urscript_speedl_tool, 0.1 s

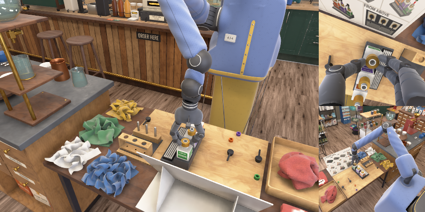R 107 658 710, -2 100 1, -98 -3 20, 28, tips 0 -27 176, 15 25 178, -15 22 177. Base. Camera 803, -1 56 83, 100 1 0

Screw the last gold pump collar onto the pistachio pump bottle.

speedl(in_tool([-0.002, -0.007, 0.002, -0.02, -0.05, 1.95]), a=5)
rq_move(234)
set_thumb([0.000, 0.000, 0.000])
set_index([0.000, 0.000, 0.000])
set_middle([0.000, 0.000, 0.000])
set_base([0.000, 0.000, 0.00])
